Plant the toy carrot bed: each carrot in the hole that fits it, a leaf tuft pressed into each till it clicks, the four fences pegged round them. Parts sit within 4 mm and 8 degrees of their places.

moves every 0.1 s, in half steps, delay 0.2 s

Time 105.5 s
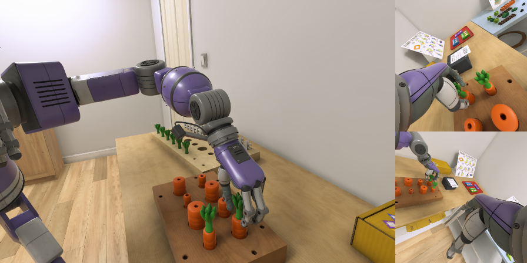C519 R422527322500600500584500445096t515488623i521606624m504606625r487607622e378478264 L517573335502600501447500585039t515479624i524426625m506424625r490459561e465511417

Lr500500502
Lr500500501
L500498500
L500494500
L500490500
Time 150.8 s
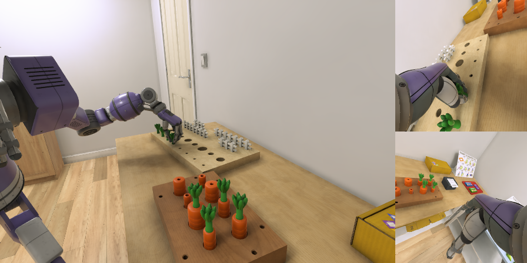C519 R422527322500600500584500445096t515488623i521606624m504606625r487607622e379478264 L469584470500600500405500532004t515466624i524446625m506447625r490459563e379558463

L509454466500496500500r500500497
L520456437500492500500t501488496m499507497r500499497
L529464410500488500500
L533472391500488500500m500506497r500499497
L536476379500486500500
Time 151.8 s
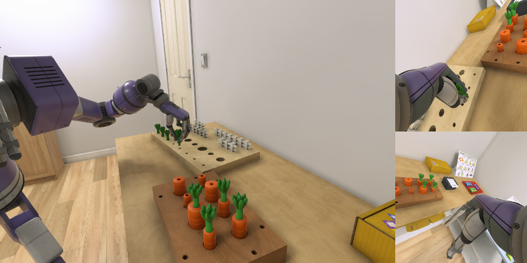C519 R422527322500600500584500445096t515488623i521606624m504606625r487607622e379478264 L481568429499600500401499516004t516466624i524447625m507447625r490458556e396551468

L524474376500486500500
L519474380498486499500
L514474380498484499500
L514474377497484501500
L513476379497486501500
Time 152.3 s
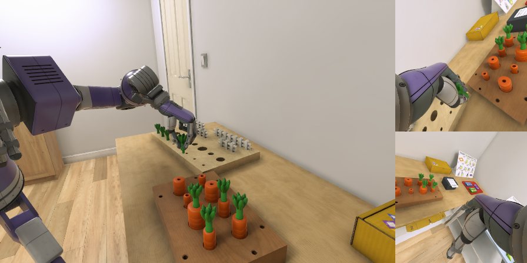C519 R422527322500600500584500445096t515488623i521606624m504606625r487607622e379478264 L486561397500600500400500503004t516466624i524447625m507447625r490457556e425533465

L510476380498488499500e591386396
L508478395500488500500e571414398
L505480407498490499500
L504484432498492499500
L502490454
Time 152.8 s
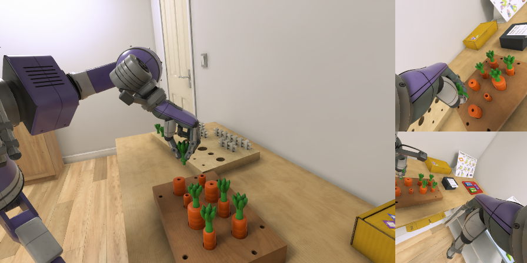C519 R422527322500600500584500445096t515488623i521606624m504606625r487607622e379478264 L489555366500600500400500490004t516466624i524447625m507447625r490457556e451503441

L502494478
L500498493
hold
L500500500
hold
L502500501500498500500
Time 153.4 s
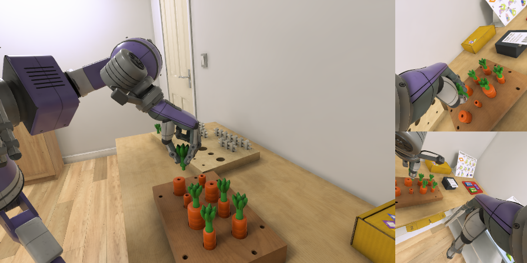C519 R422527322500600500584500445096t515488623i521606624m504606625r487607622e379478264 L490553358500600500401500488004t516466624i524447625m507447625r490457556e456496430

hold
hold
hold
L500520500
L502540501503500499500
L503558502504500500500t502487496i499507498
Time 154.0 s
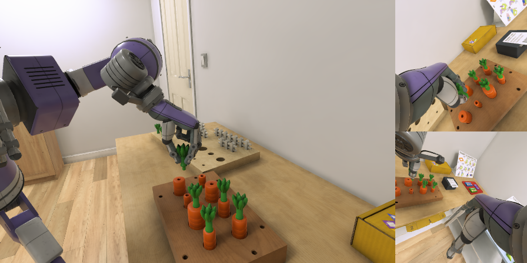C519 R422527322500600500584500445096t515488623i521606624m504606625r487607622e379478264 L490553358500600500401500487004t516466624i524447625m507447625r490457556e456496430

L503566499504500500500
L503562499
L500546500
L500532500
L500524500
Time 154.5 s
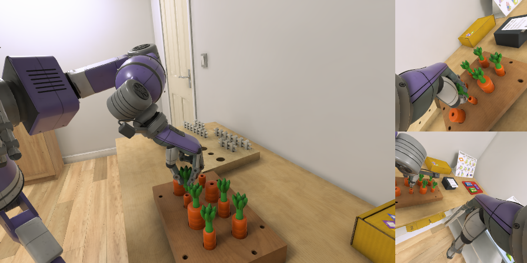C519 R422527322500600500584500445096t515488623i521606624m504606625r487607622e379478264 L490569358500600503401500487004t516466624i525447626m507447625r490457556e459500427

L500514500
hold
hold
hold
hold
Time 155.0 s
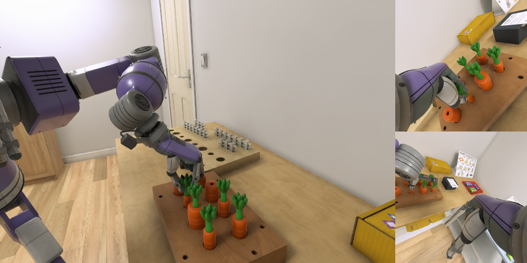C519 R422527322500600500584500445096t515488623i521606624m504606625r487607622e379478264 L490573358500600503401500487004t516466624i525447626m507447625r490457556e460501426

L500508500t503482494i497509496m499508496
L500518500t503481493i497510496m499509496
L500522500t503480493i497511496m499510496
L499528502t503480493m499509496
L499534502
L499538502t501480493i496510496m499508496
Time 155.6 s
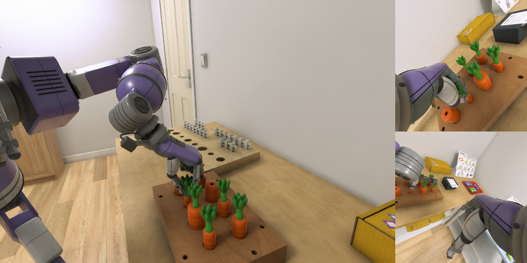C519 R421527322500600500584500445096t515488623i521606624m504606625r487607622e379478264 L490574358501600502401501487002t516465623i525448625m506449625r490457556e460502425

L498538503e506522494
L498534503e505518496
L498520503
L498504503
L498492503
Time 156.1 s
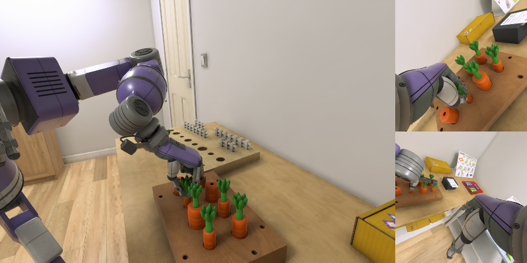C519 R421527322500600500584500445096t515488623i521606624m504606625r487607622e379478264 L491575358501600502401502487001t516466624i524449625m505450623r490457556e461503425

L499482502
L500482500
hold
hold
L500500500
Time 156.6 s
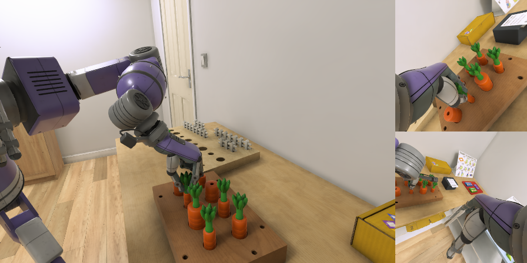C519 R422527322500600500584500445096t515488623i521606624m504606625r487607622e379478264 L490572358500600503401500487001t516465624i524448626m505450624r490457556e460502426

hold
hold
Lt501481493i497511495m500508495
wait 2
L500510500
L498518499t501485495i497507497m500507497
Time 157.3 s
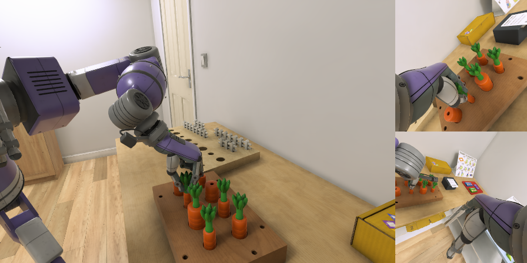C519 R422527322500600500584500445096t515488623i521606624m504606625r487607622e379478264 L490572358500600503401500487001t516465624i525448625m505450624r490457556e460502426

L500514500t500495499i499502499m500502499
L500504500t500501500i500499500m500499500
Lt499501500
Lt500502500i500499500m500498500
Lt500502500i500498500m500497500
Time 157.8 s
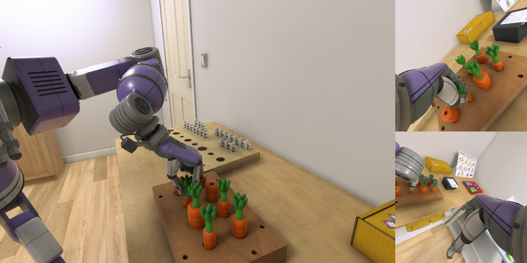C519 R422527322500600500584500445096t515488623i521606624m504606625r487607622e379478264 L490575358500600503401500487003t517467624i526447625m506449624r490457556e460502425

Lt499506499i500493499m500492500r500501502
Lt499510500i499483499m500482501r500501505
Lt499515500i500477498m500475500r500501505
Lt499510501i498485500m500484501r500501505
Lt500504501i499494501m500494501r500501505
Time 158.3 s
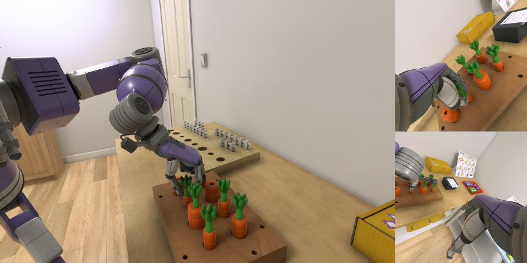C519 R422527322500600500584500445096t515488623i521606624m504606625r487607622e379478264 L490575358500600503401500487018t516473624i526439625m506440624r490458558e460502425

Lt500499500i499501501r500501505
hold
hold
hold
L498498499
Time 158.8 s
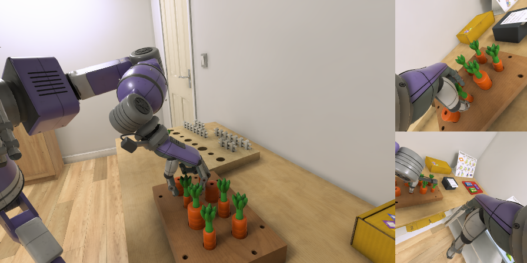C519 R422527322500600500584500445096t515488623i521606624m504606625r487607622e379478264 L490575358500600503401500487040t515480624i524425625m506425625r490460566e460502425

L498494499
L498490499
L498488499
L498488499
L498486499
L499484502
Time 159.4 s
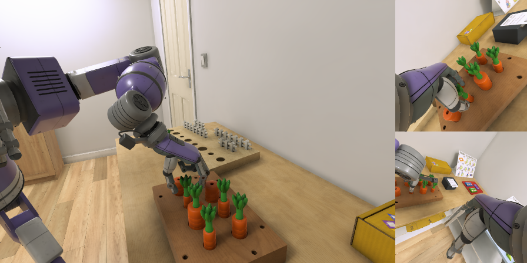C519 R422527322500600500584500445096t515488623i521606624m504606625r487607622e379478264 L490573358500600502401500487040t515480624i524425625m506425625r490460566e460502425

L499480502
L500468500
L499454502t500498500i500502500m500502500
L499438513t500495499i499502500m500503499
L499434532t500499500m500502500
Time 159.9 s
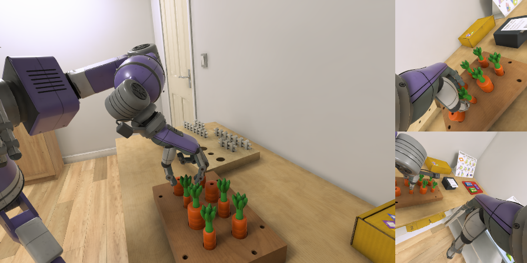C519 R422527322500600500584500445096t515488623i521606624m504606625r487607622e379478264 L490567358500600502401500487040t515480624i524425625m506425625r490460566e459499427

L499460574t500495499i499502500m500503499
L497496613497500501500t500488498i500506499m500506499r500500497
L495516631t500501500i501500500m501500500r500501500
L494518630497502501500r500500501
L492518629i500497501m500496501e399632589
